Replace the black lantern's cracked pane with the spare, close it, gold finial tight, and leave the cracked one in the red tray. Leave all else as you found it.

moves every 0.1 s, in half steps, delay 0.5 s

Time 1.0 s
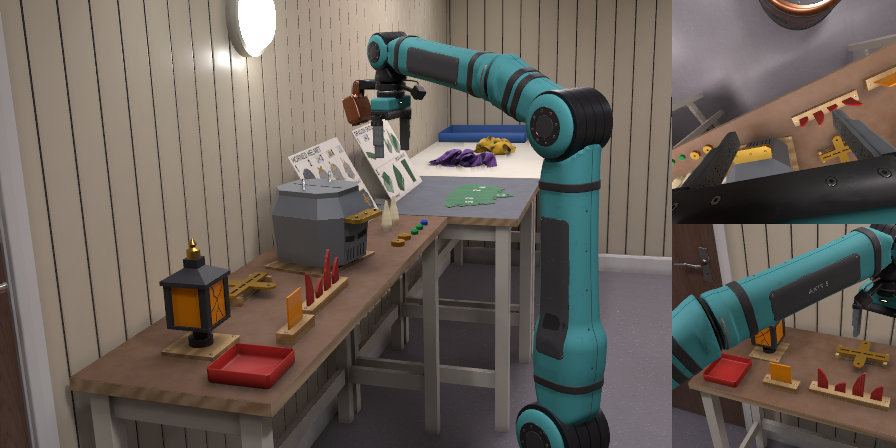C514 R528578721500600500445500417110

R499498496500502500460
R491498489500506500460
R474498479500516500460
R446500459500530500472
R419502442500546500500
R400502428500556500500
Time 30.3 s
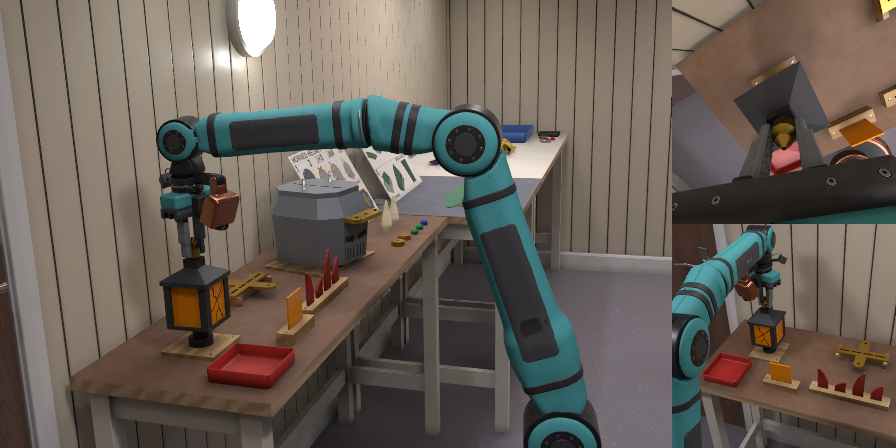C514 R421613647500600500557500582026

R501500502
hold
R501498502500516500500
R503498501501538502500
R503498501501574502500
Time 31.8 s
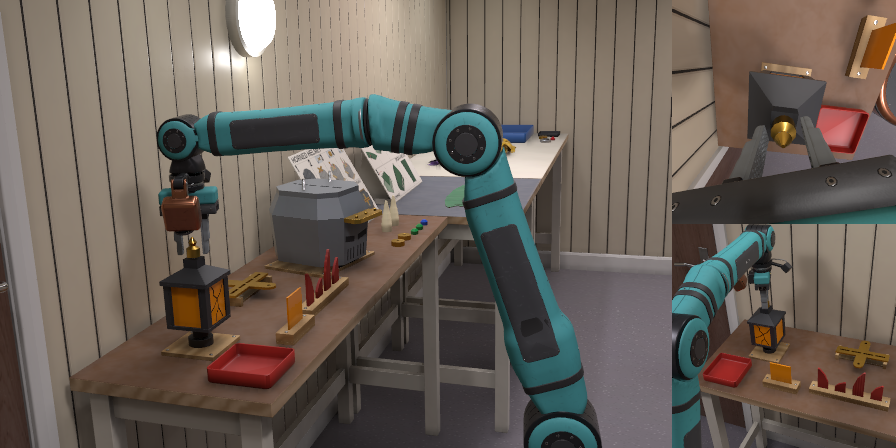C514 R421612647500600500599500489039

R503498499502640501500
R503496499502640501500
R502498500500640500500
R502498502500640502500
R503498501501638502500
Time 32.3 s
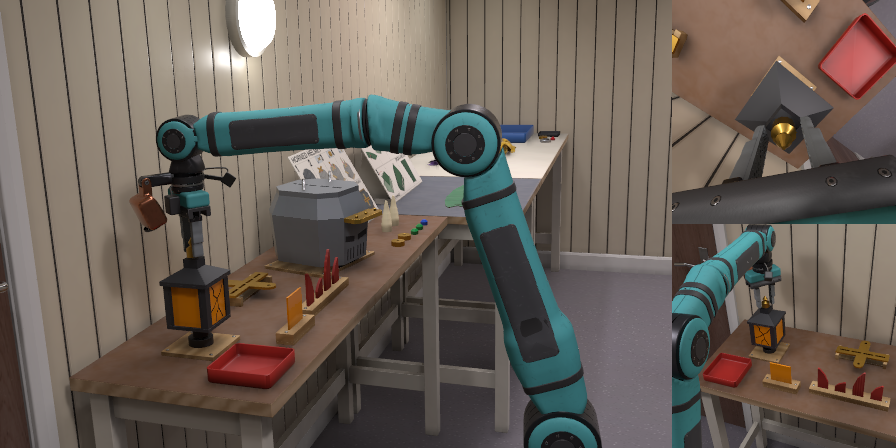C514 R421612647501600500541500409039

R504496500501638502500
R503498500500638500500
R503498500500640500500
R502498501500640500500
R502498500500640500500
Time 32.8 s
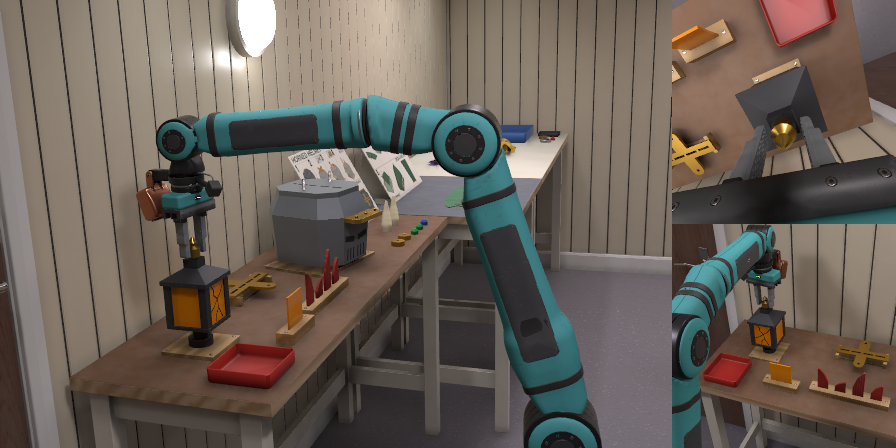C514 R421613647500600500441500419039

R504498500500638500500
R502498502500638500500
R503498501500624500500
R503496500500602500460
R503498500499568499500
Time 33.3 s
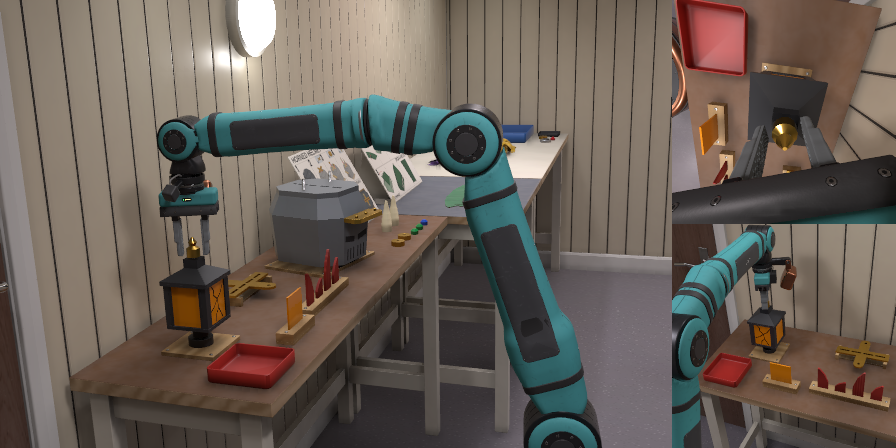C514 R421613647500600500400500510039

hold
hold
hold
R504496500498486499500
R504496500498462499500
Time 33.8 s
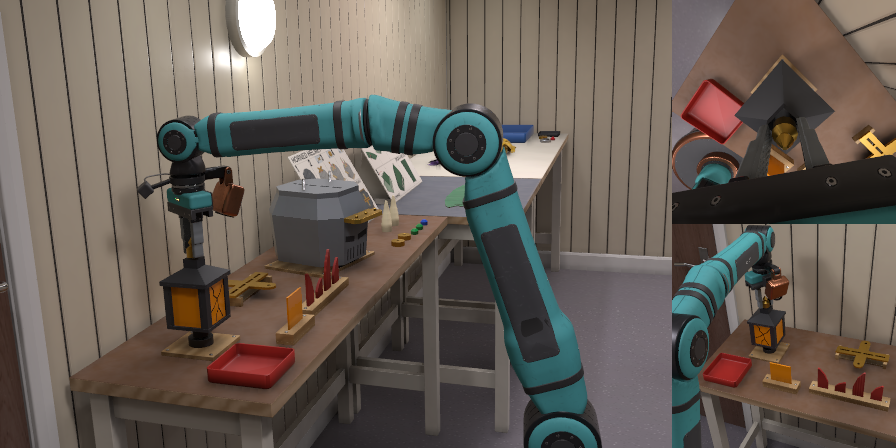C514 R421613647500600500447500585027

R504496500500428500500
R503496499500396500500
R504496498498372499500
R504496499499362499500
R504496499499358498500
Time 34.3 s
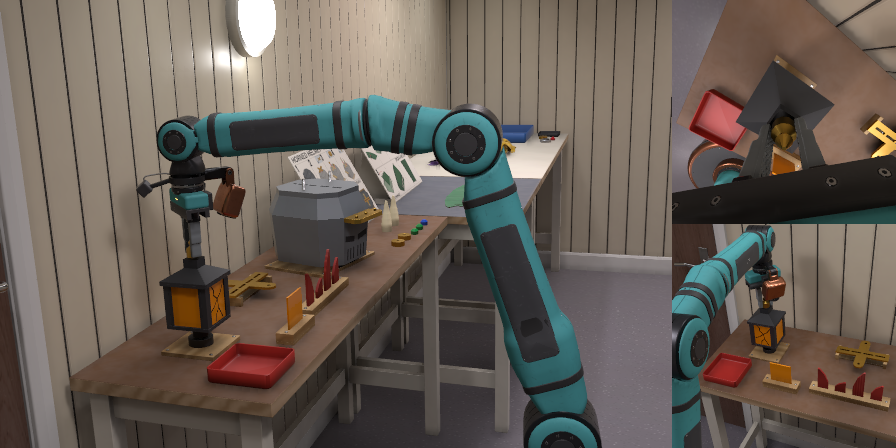C514 R421613647500600500453500588026

R504496499499358498500
R504496499500358500500
R504494498500358500500
R504494499500358500500
R504494500501358498500
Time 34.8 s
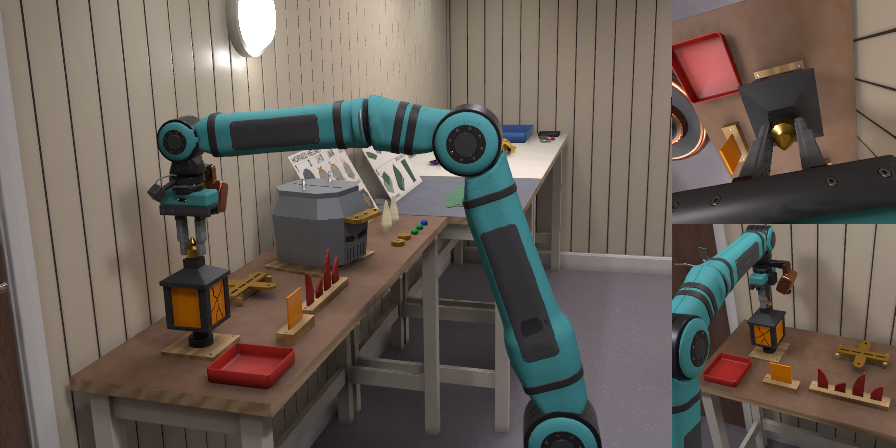C514 R421613647500600500403500526026

R506494499500360500500
R504494499500360500500
R504494500500358500500
R504494499500358500500
R504494500500358500500
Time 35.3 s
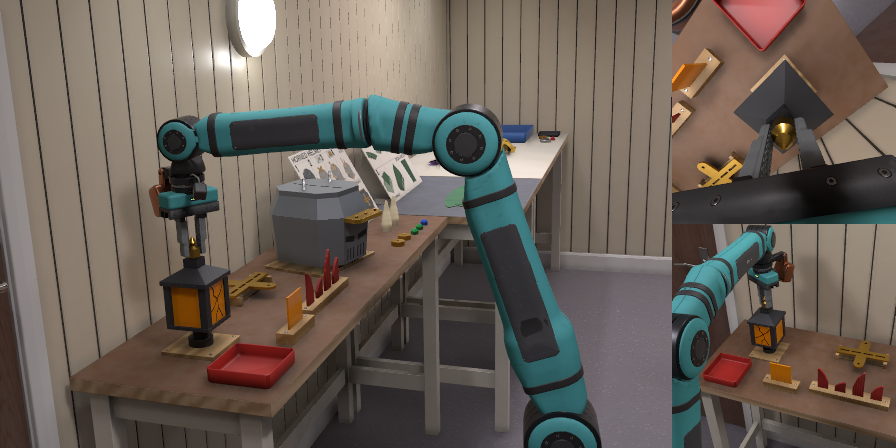C514 R421613647500600500429500429026

R504494499500358500500
R504492500500358500500
R504492500500358500500
R504492499500360500500
R504492499500360500500
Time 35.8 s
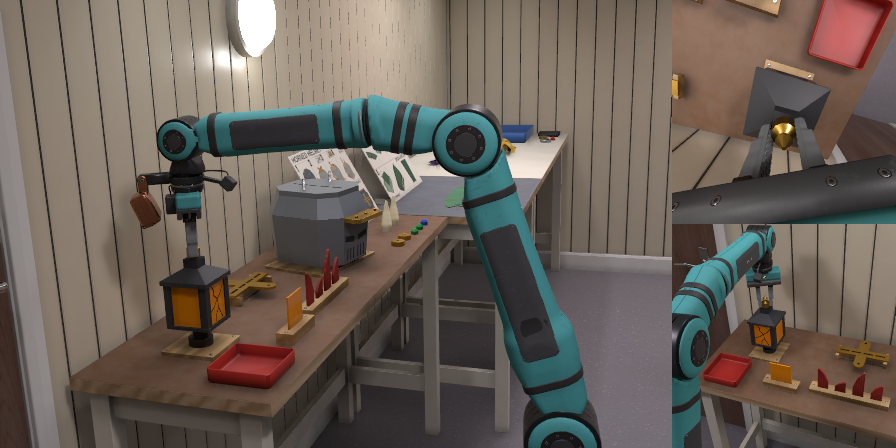C514 R421613647500600500525500403026

R504492499500360500500
R504492499500360500500
R504492500500360500500
R504492499500372500500
R504494500500394500500
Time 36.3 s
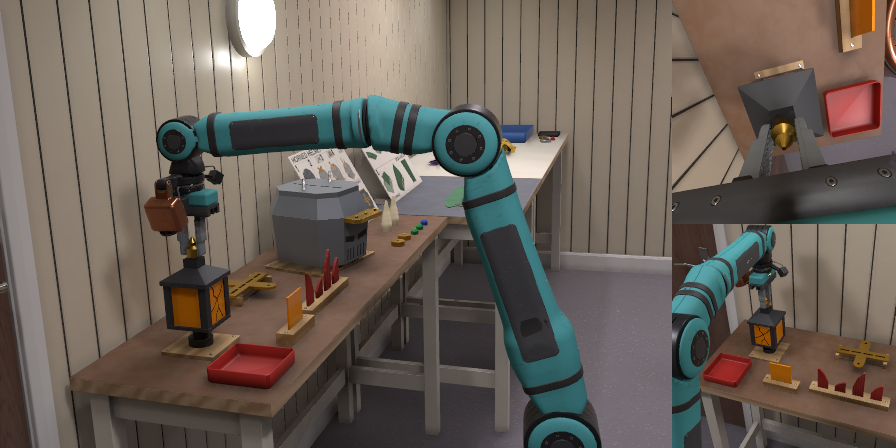C514 R421613647500600500596500474026

R503496500500428500500
hold
hold
hold
hold
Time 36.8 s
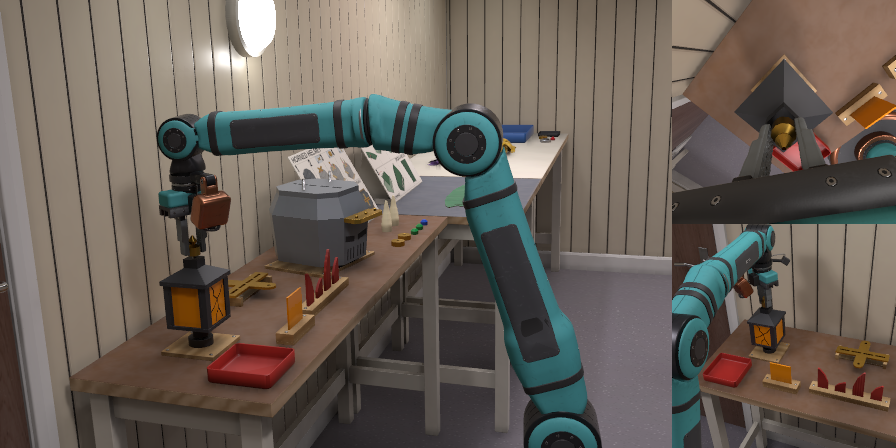C514 R421612647500600500568500573026

R503482501
R504466502500502500500
R512456511500520500500
R521460524500546500500
R538476544500584500500
R550490557500612500500
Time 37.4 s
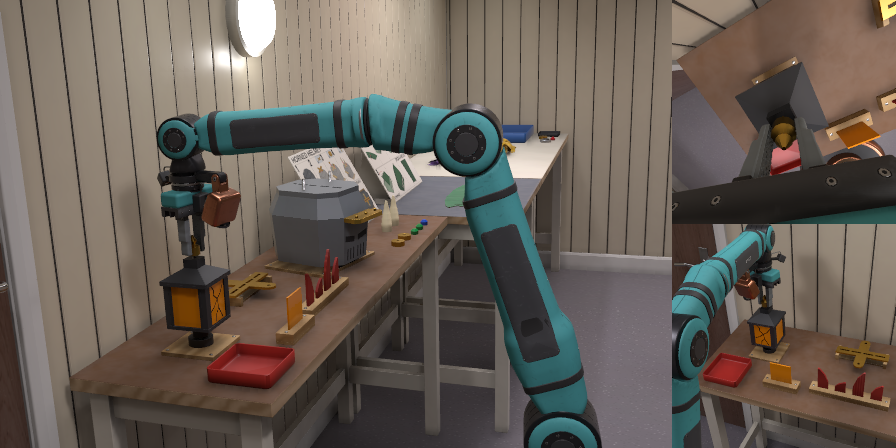C514 R421612647500600500556500583026

R559500569500632500500
R561502572500638500500
R562502573500642500500
R562502570500642500500
R562504571502642500500
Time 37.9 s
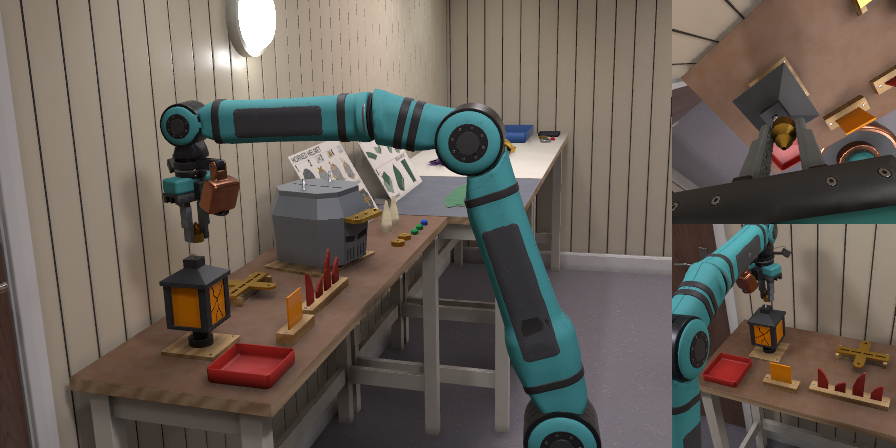C514 R424605650500600500573500568026

R561506568502642501500
R556512563503642501500
R552520558501638502500
R545538553500622500500
R542558547500598500500
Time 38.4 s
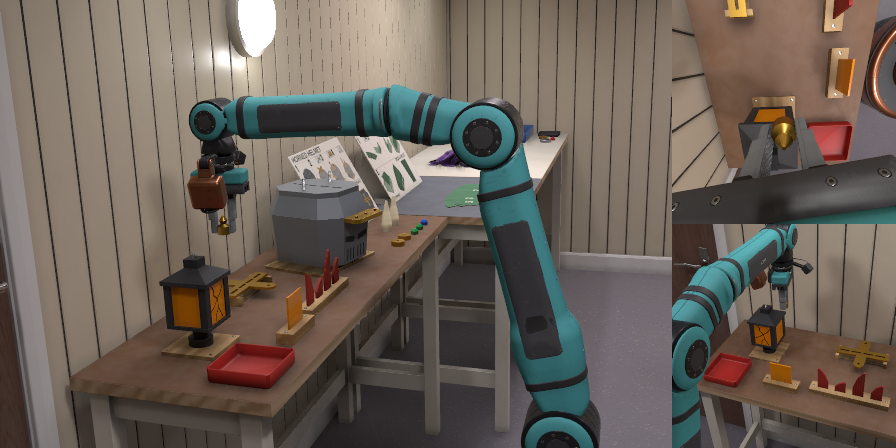C514 R436606665500600499596499473026

R534588536500560500500
R523612525502528500500
R512628512
R506634504
R502636500
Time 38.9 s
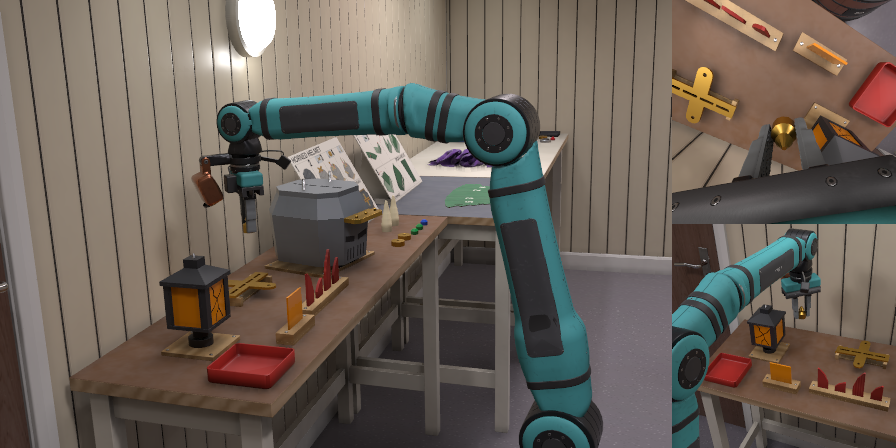C514 R447610679500600500526500403026

R502632498
R502618498
R502600498
R502572500
R502548500
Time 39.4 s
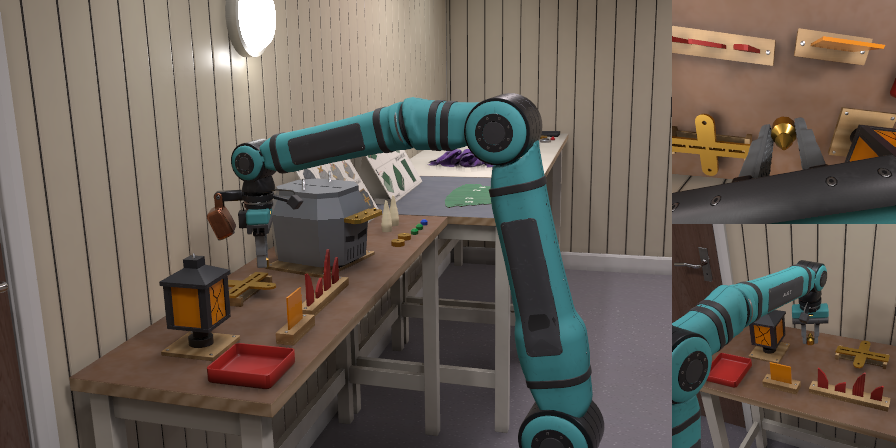C514 R452637684500600500499500400026

hold
R502508498
hold
hold
hold
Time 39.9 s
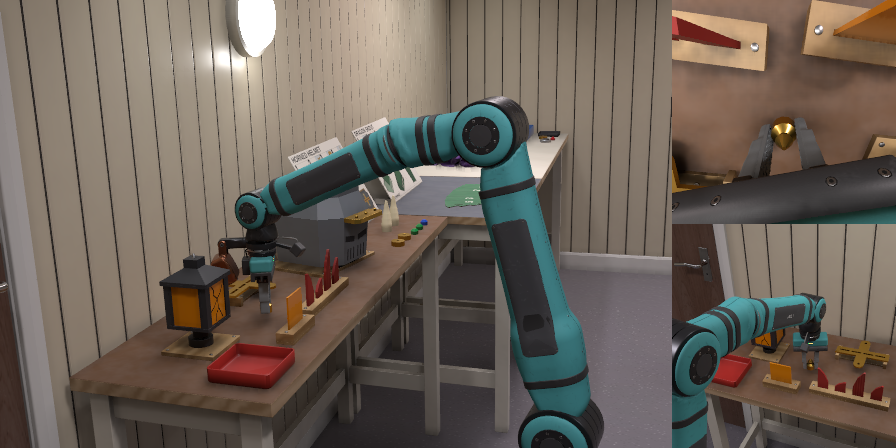C514 R452659684500600500500500400026

hold
hold
R500498498
hold
hold
R500500500500500500525
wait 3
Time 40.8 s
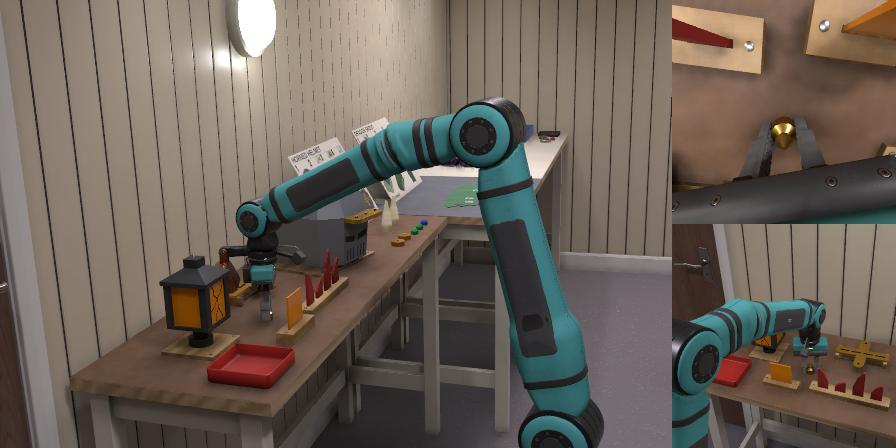C514 R452662684500600500500500400026

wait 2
R502480500
R502458500
R502422500
R502392498
R502370498
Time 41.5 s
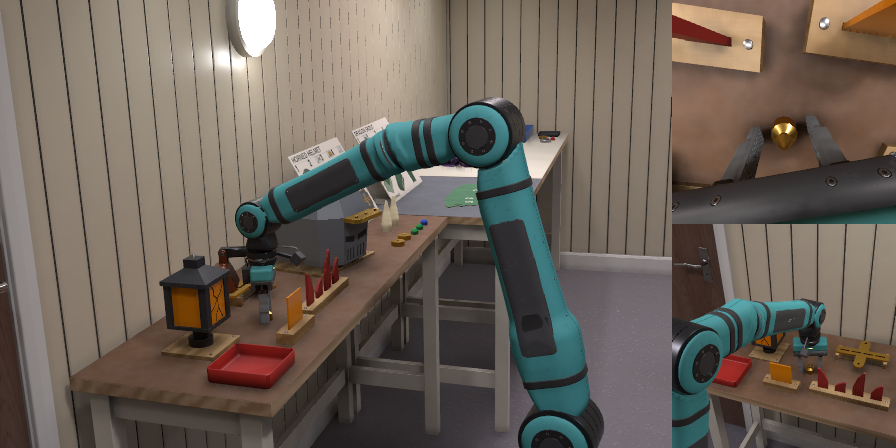C514 R452662684500600500500500400051

R502360498
R500358500
R500358498
R494360490
R484368476500502500500
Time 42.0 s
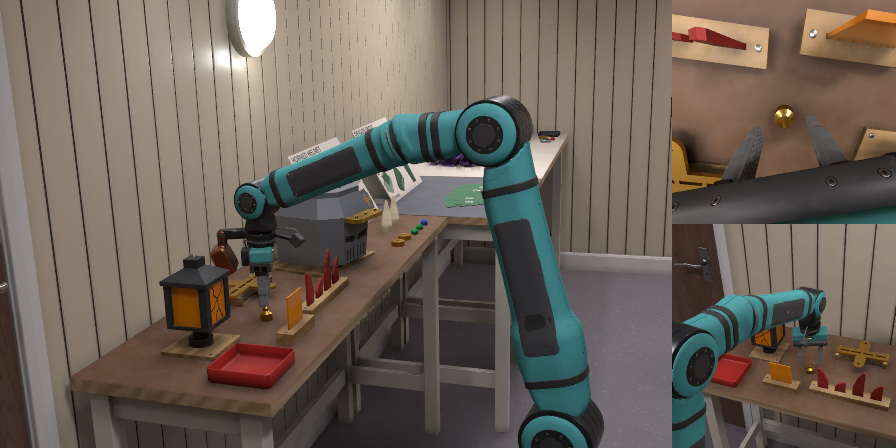C514 R452649684500600500500500400051

R462388452500512500500
R440416428500522500500
R422450408500528500500
R414476397500530500500
R412492392498530500500
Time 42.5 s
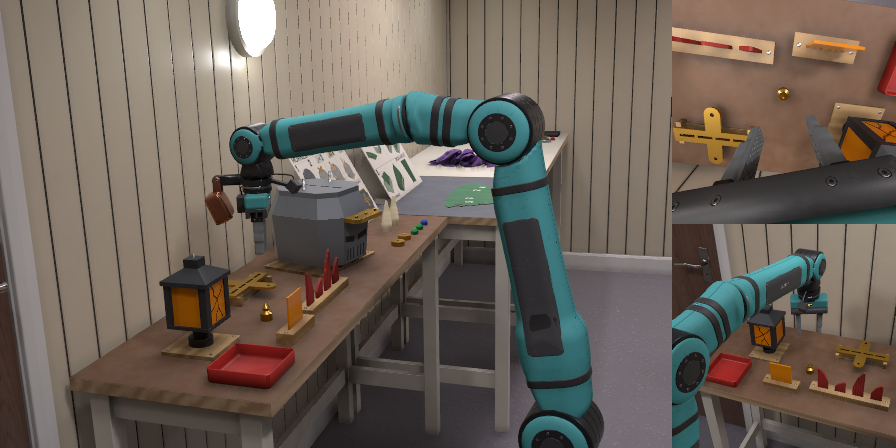C514 R451619683500600500500500400051

R413498392498530500500
R419506400498528500500
R429516410500526500500
R451538439
R474558466
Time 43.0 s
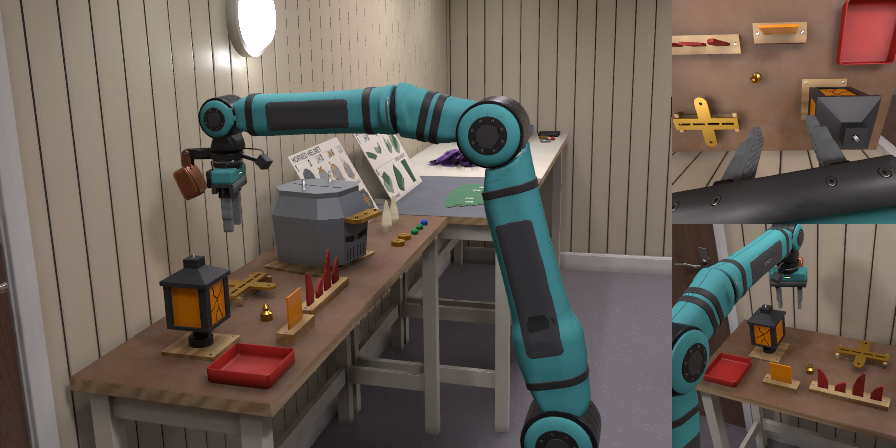C514 R437605667500600501483501401051

R494562489498502501500
R501550497
R504530500
hold
hold
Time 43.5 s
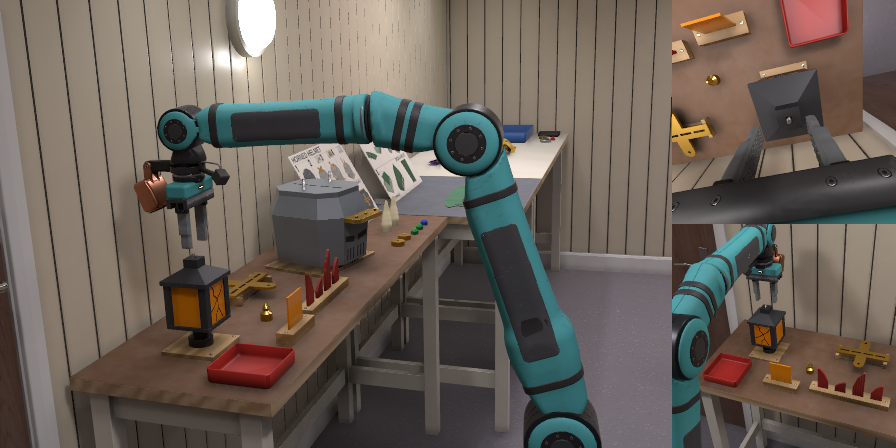C514 R421609648501600501466501406051

hold
hold
hold
R503496501
hold
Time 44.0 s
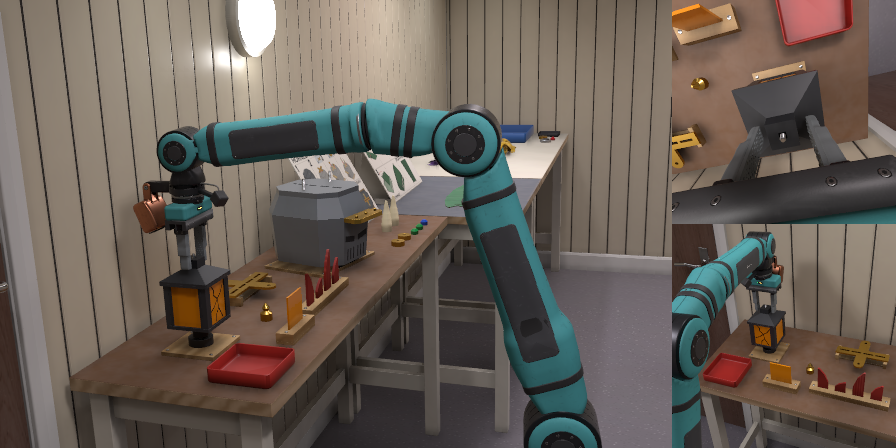C514 R421618647500600500465500406051

hold
R504496500500500500460
R504496500500500500460
R504496500500500500460
R503498501501500502490
R503496501501500502490
R503496501500500500490
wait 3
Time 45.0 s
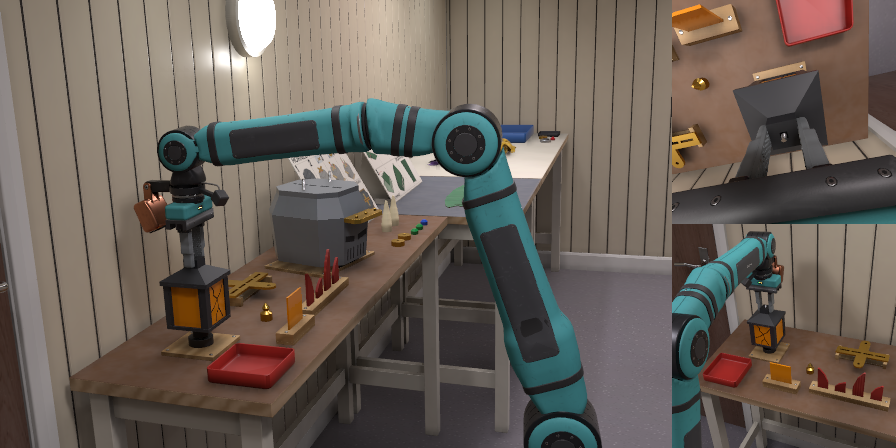C514 R421618647500600500465500406031

hold
hold
hold
hold
R502482499
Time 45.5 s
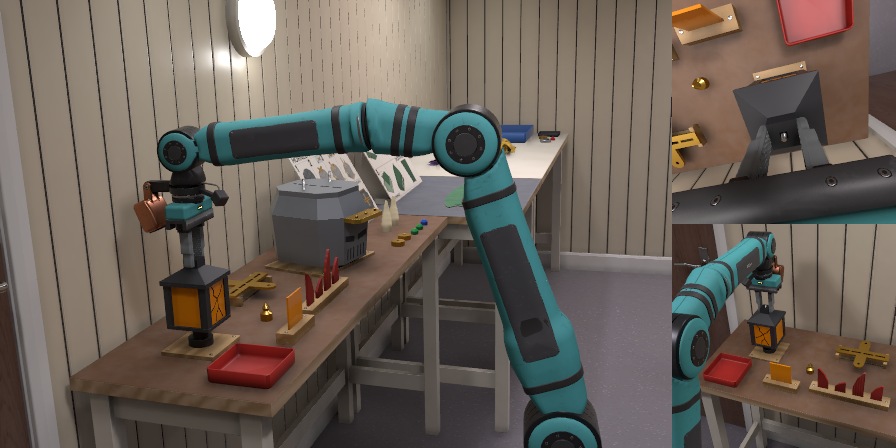C514 R421618647500600500465500406031

R502462499
R502426499
R503402503
R507400519
R513418540
R519452574
R528476603
R531492623
R534498630
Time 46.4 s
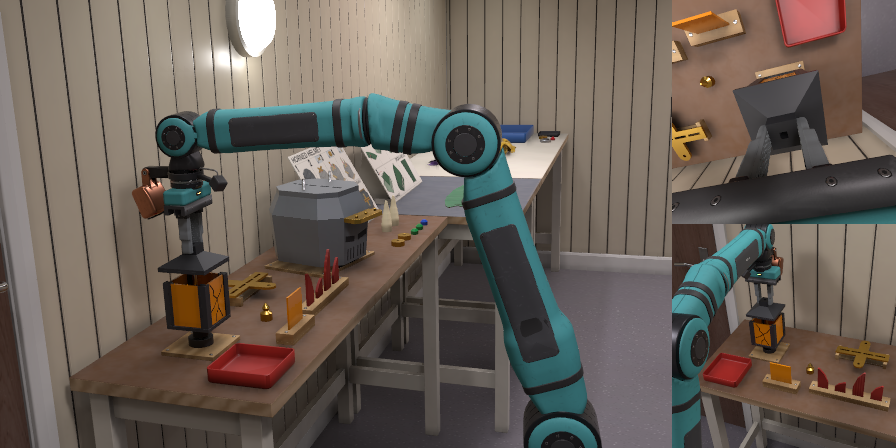C514 R421608647500600500465500406031

R531506629
R531518623
R526548597
R519578568
R511608534
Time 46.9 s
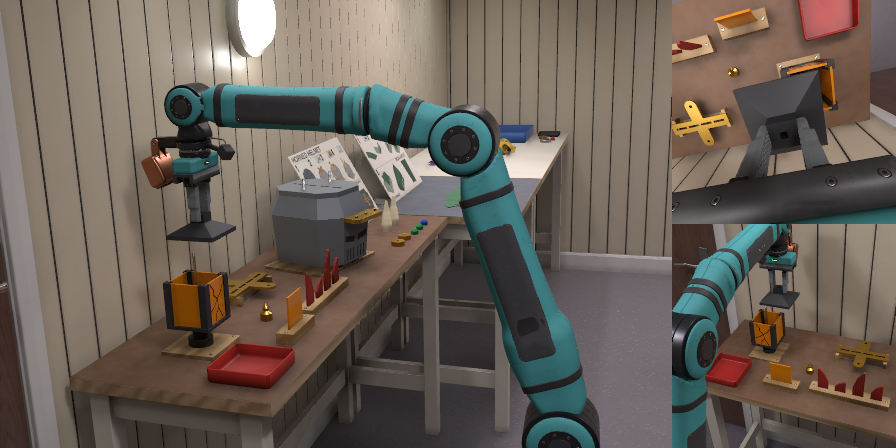C514 R425598663500600500465500406031

R506624515
R503630503501500502500
R502632499
R501632497
R501630497
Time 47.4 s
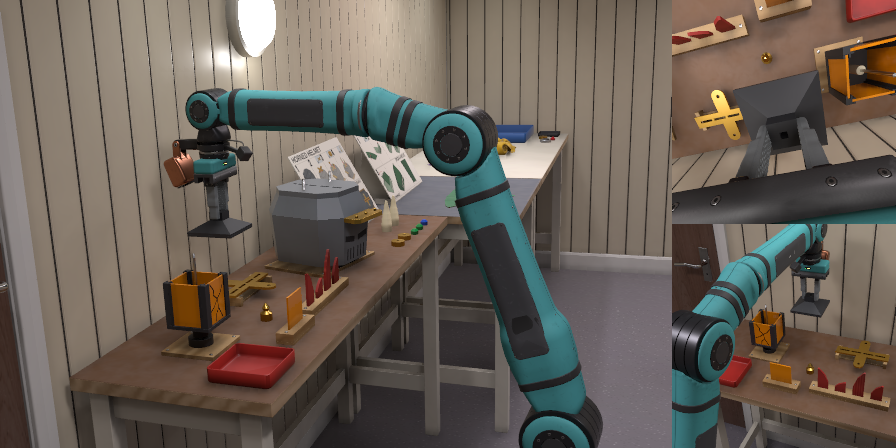C514 R430605687500600500465500406031

R502616499
R504596499
R502568499
R502544499
R502520499
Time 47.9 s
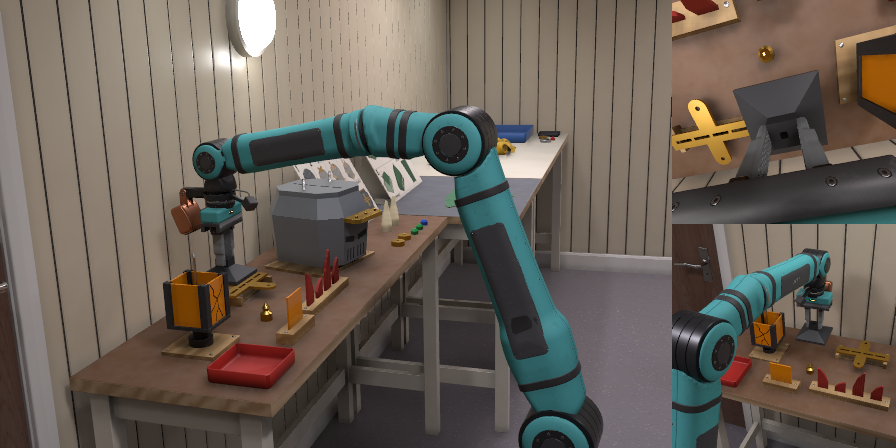C514 R430633689500600500465500406031

hold
hold
R502498499
hold
hold
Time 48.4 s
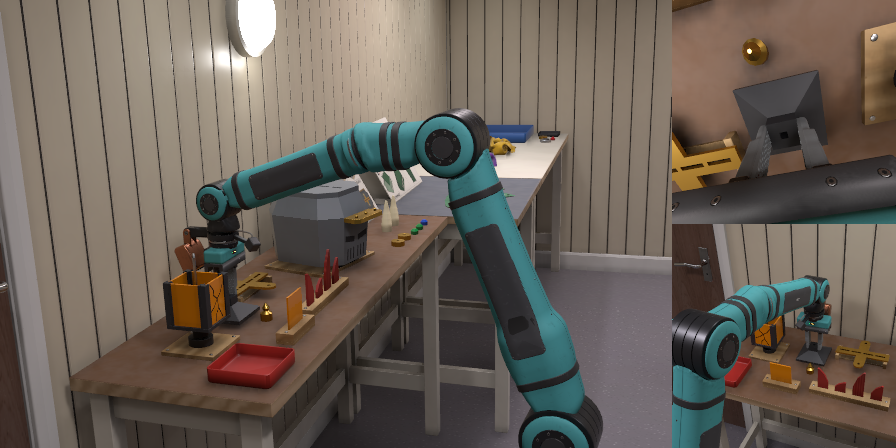C514 R430653689500600500465500406031

hold
R502498499500500500519
hold
hold
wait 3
R502480499
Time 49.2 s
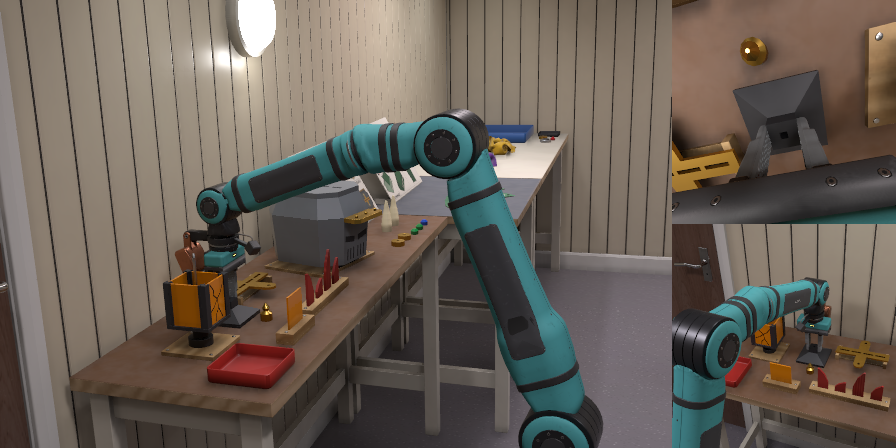C514 R431655689500600500465500406032

R502460499
R502422499
R502392499
R502368499
R502360499
R500360496
R501364485500494500470
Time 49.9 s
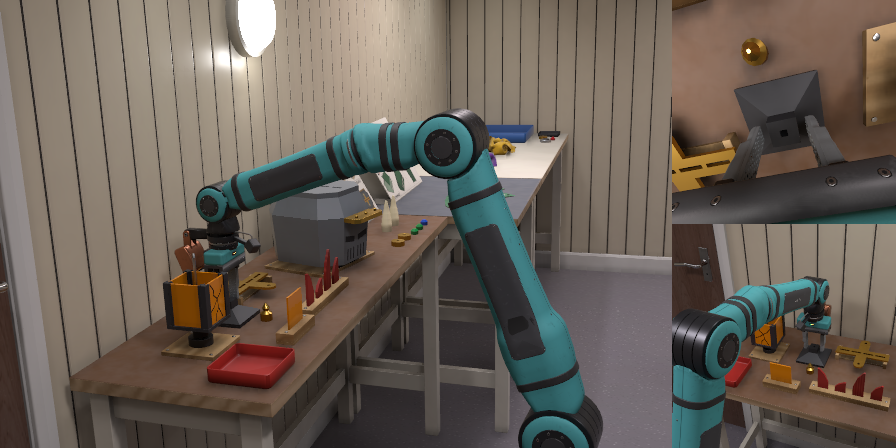C514 R431652689500600500465500406050

R502382459500468500500
R503406433500434500500
R503442403500398500500
R502468381500374500500
R503488368498362500500
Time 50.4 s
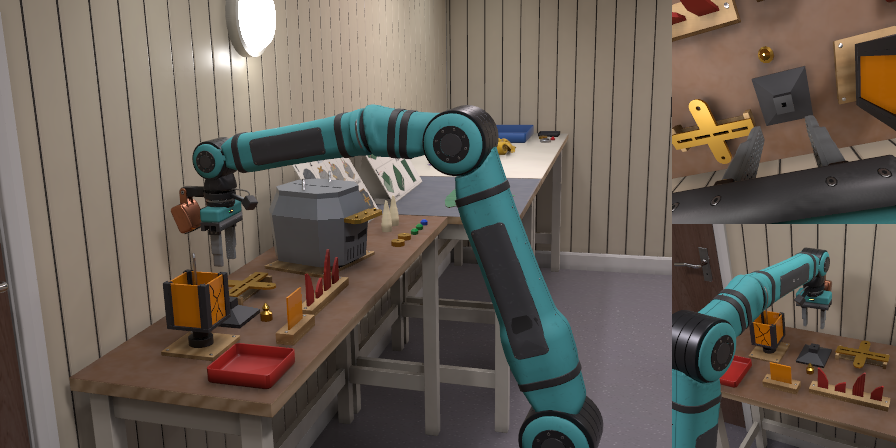C514 R431624688500600500465500406050

R503496363498358500500
R503506368498360499500
R503518382498370499500
R503548412499408499500
R501578444498450501500
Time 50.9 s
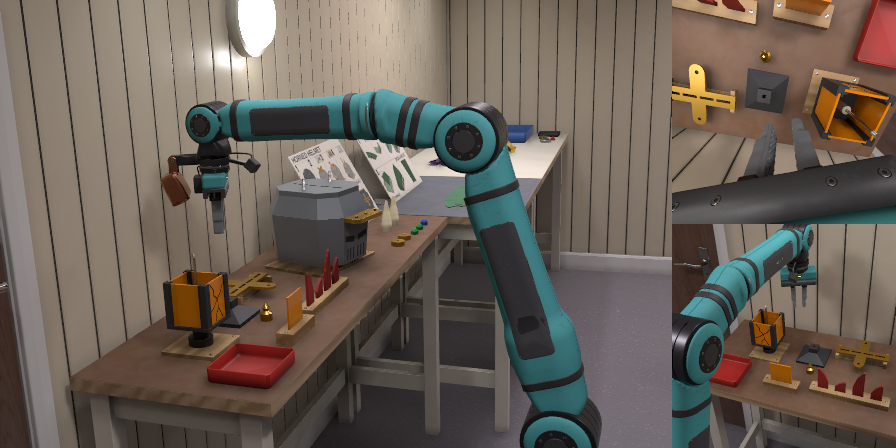C514 R431608673500600501515501401020

R503594472498482501500
R503590490
R504572499
R503554501
R503530501
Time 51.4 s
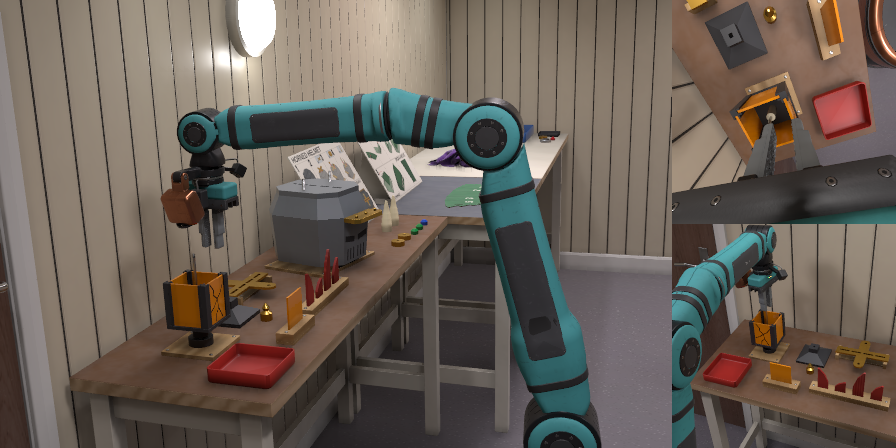C514 R431611647500600501591500458020

hold
hold
hold
R504498500500500500480
hold
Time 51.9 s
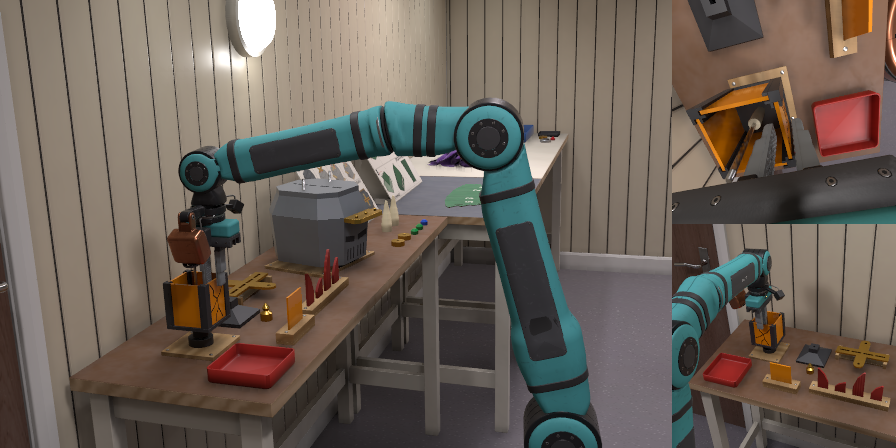C514 R431629644500600500594500465020

hold
R502498499
hold
hold
hold
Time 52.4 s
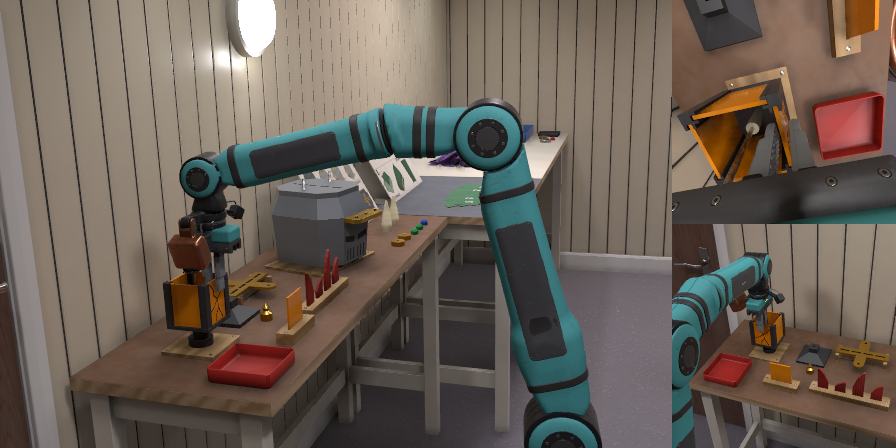C514 R431631644500600500594500465004

R503482501
R503466501
R503438501
R503422501
R503410501
R503408501
R502406499
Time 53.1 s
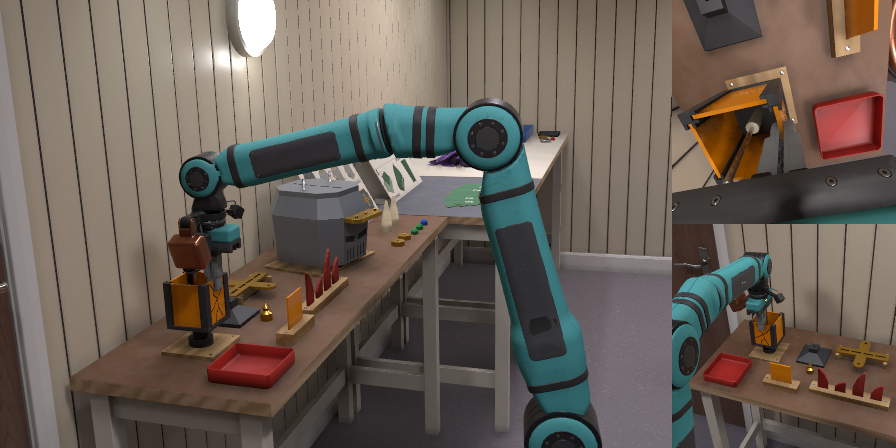C514 R431630644500600500594500465002

R504410499
R510426488503500508500
R520448473506500515500
R536478446510500528500
R549504424515500541500
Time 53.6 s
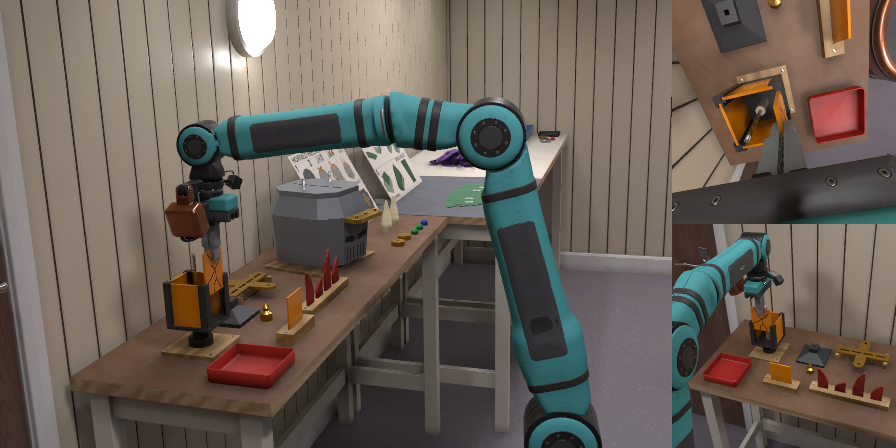C514 R431613644500600500594500465002

R558522408519500551500
R560530403518500555500
R559540406520498559500
R553554414520498559500
R546578429515498546500
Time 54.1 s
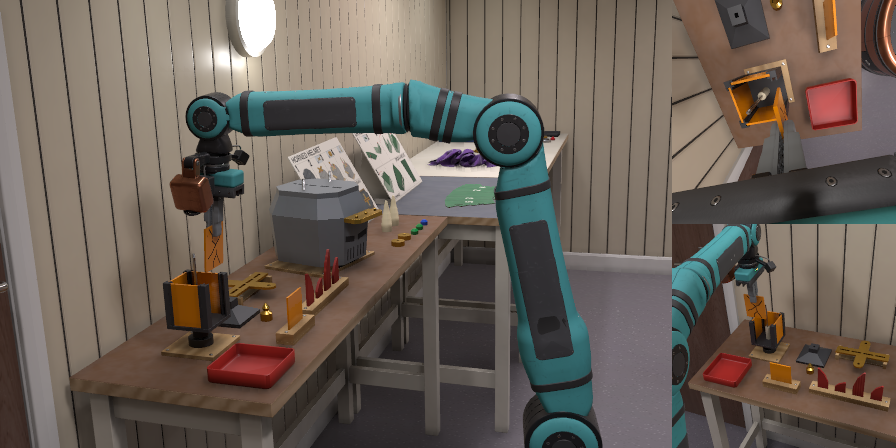C514 R434601638490599504593511465002

R537598446
R522616468
R512616485
R505596496
R504566499
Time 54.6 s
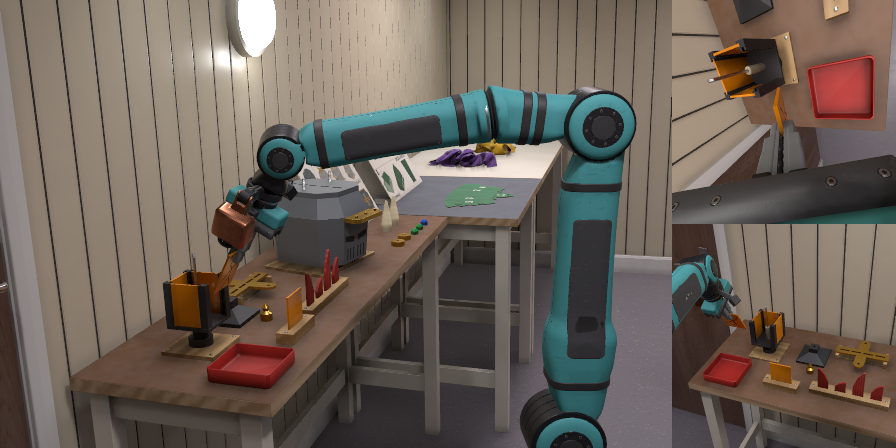C514 R446610619452586518580552470002

R504532499
hold
hold
hold
R500512500
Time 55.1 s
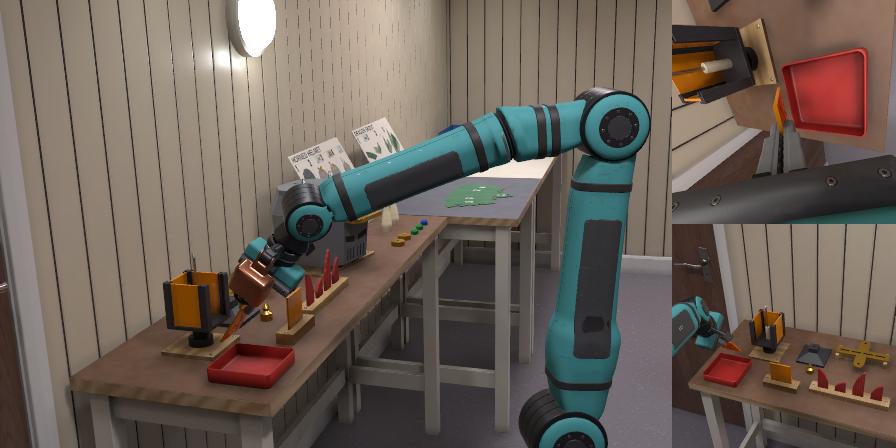C514 R449633613446582520577557472002

R496528501
R492546503
R491554503
R492550503
R498538501500500500515
R502518499
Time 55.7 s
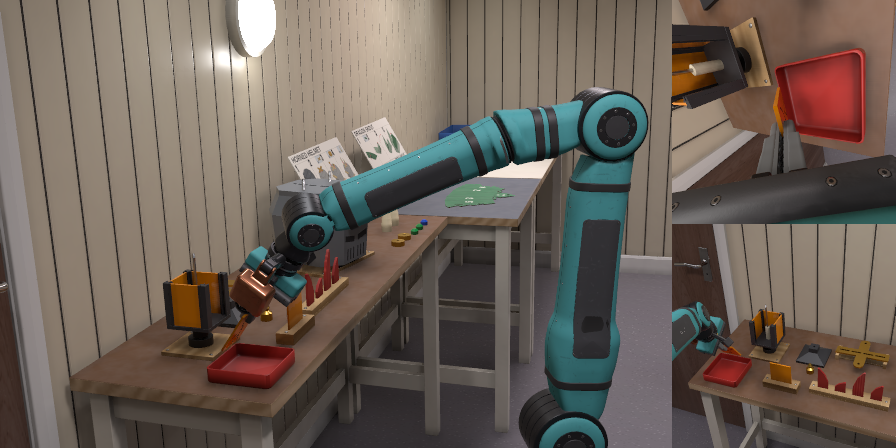C514 R449636613446582519577557472002

R503506501
R503500501
R503500501500500500520
R504506499
R504514499500500500520
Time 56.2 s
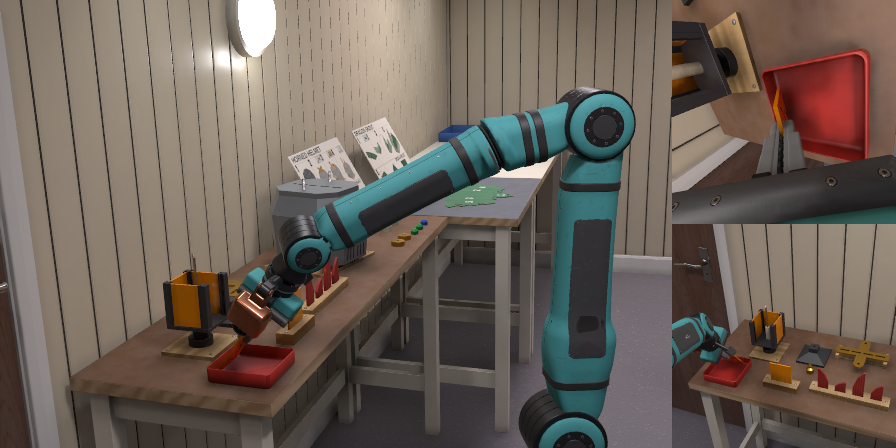C514 R447647613446582519577557472002

R504520499
R506522498500500500514
R508520497
R511518496500500500504
R515510494
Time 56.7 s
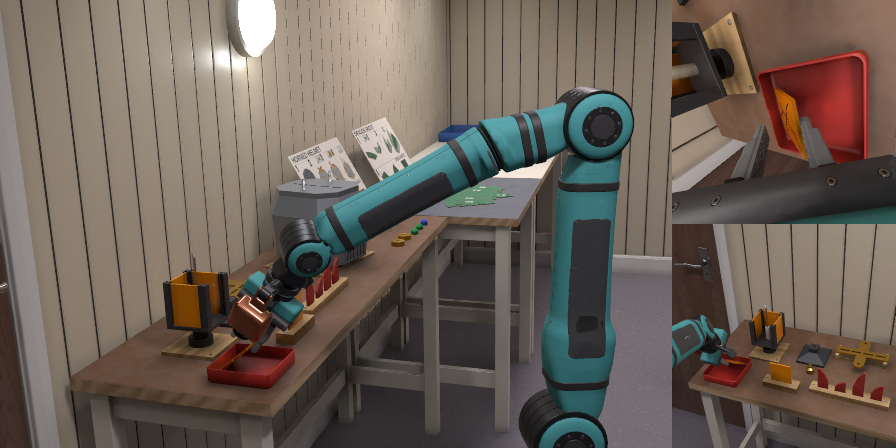C514 R447648614446582519577557472037

R517500494
hold
hold
hold
hold
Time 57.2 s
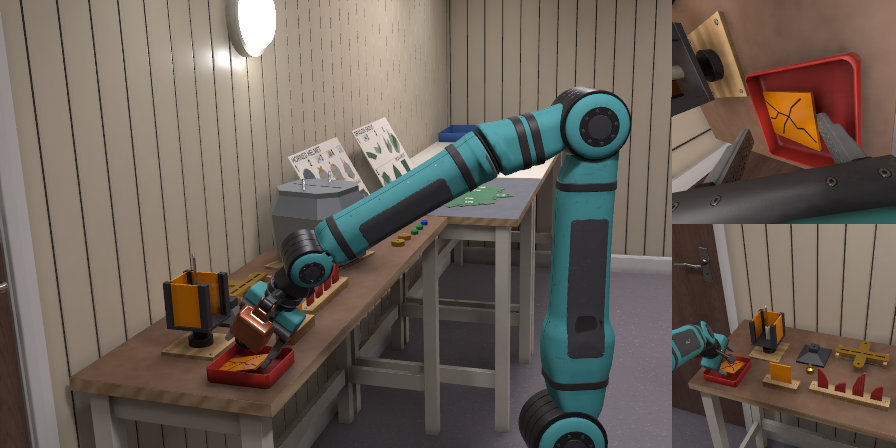C514 R448653613446582520577557471076

hold
R503480501
R503460501
R503424503
R507398508500500500460
R516392532497500491460
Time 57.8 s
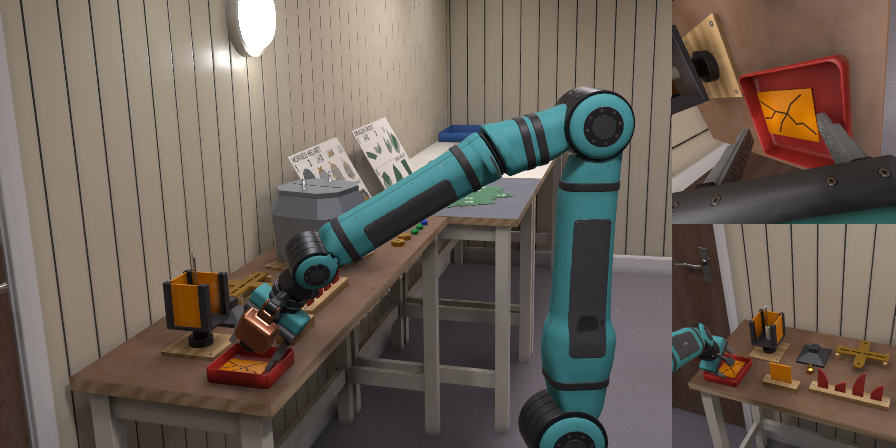C514 R450653612447582519577557472076

R527410562492500479460
R540442596488500466474
R546468615485500459500
R552486626483502455500
R554492629485502454500
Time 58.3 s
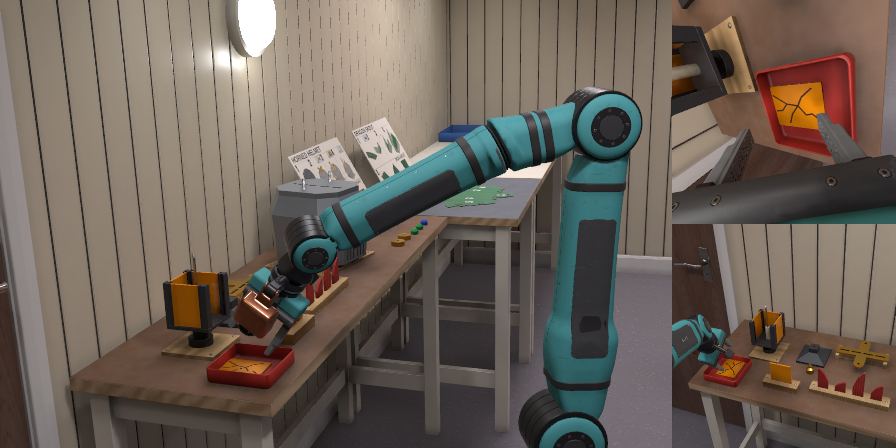C514 R450643613446582519577557472072

R556492631485502454500
R553492627486500456500
R547500611487500460500
R539512588490502467500
R526526554494502479500
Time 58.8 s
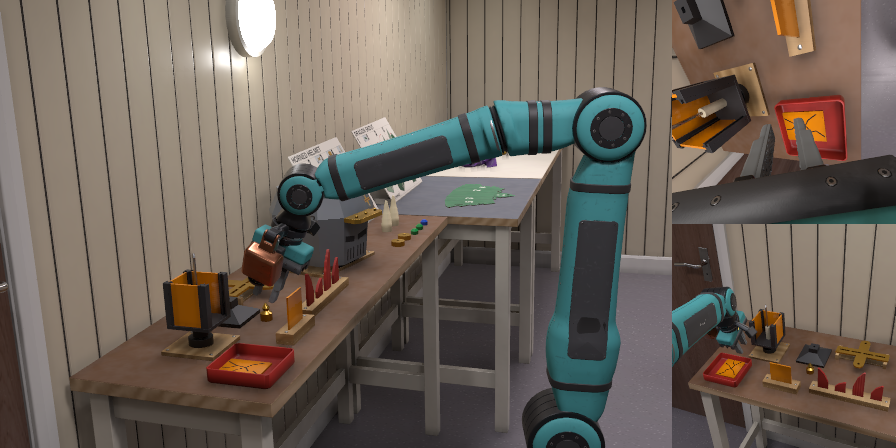C514 R458631632466593512588536468024

R514534527
R505528509
hold
hold
hold
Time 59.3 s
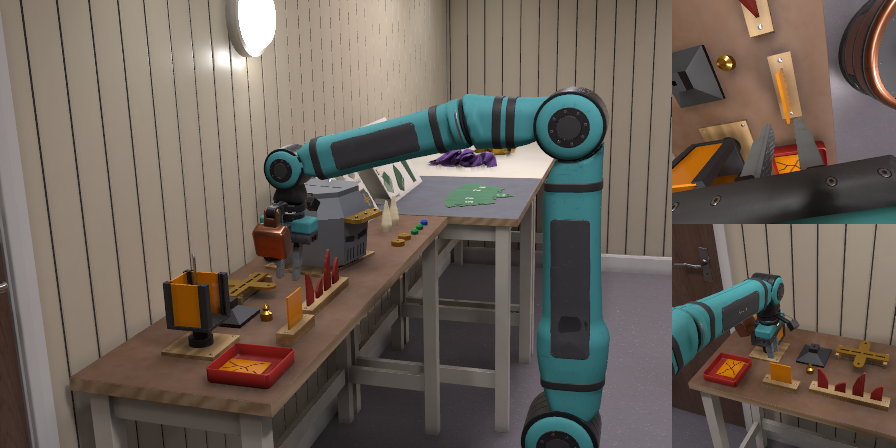C514 R468630656495600501594505466024

hold
hold
hold
R501498497
hold
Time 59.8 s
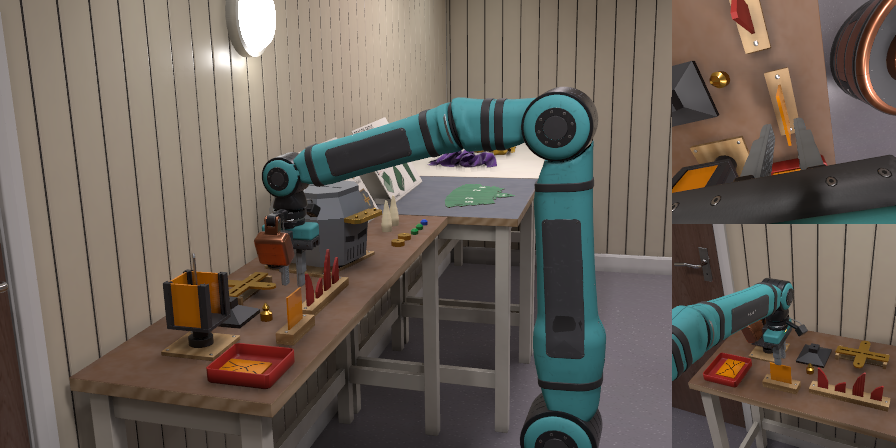C514 R470635660500600500594500465024

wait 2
R502508499
R502518499
R502532499
R502540499
R501540497
R501534497
hold
